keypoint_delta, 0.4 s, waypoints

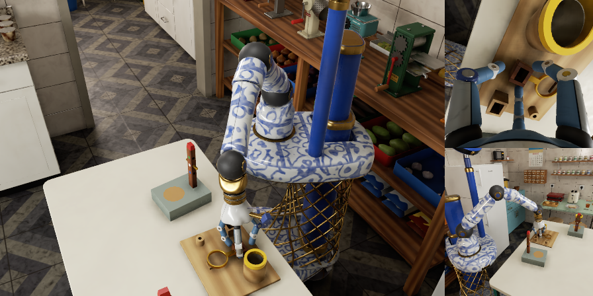R 46 962 793, 10 97 -22, -89 -2 -46, 54, tips 0 -35 146, 30 17 147, -30 17 146. Base. Camera 995, 0 62 79, 100 0 0

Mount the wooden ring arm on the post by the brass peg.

R500505501497500494505499498t500503500i497499500m502499500 B500500500
